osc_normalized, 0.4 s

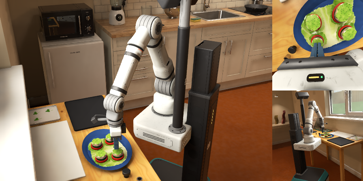R 87 452 69, 1 -2 -100, 62 -79 2, 2. Base. Camera -535 1289 870, 47 -76 -45, -85 -52 -1

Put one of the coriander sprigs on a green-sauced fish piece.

[-0.007, 0.002, -0.054, 0.000, 0.000, 0.000, 1.00, 0.000, 0.000, 0.000]
